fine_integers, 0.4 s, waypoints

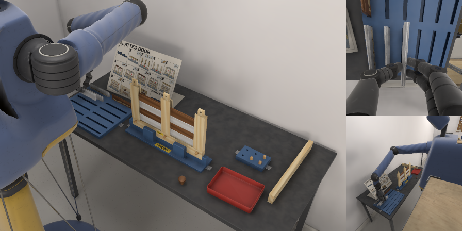R 581 324 79, -8 1 -100, -100 0 8, 5, tips 0 -14 176, 15 13 178, -15 13 178. Base. Camera -508 -1116 1331, 61 46 -64, 60 -80 0
58126,32368,7894,21797,-21895,-962,462,0,-1422,17648,1517,1276,17793,-1517,1303,17802,0,0,0

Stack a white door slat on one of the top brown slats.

56333,20908,19179,21474,-21948,-997,0,0,-16,17028,1517,197,17327,-1517,285,17435,-3,2,3
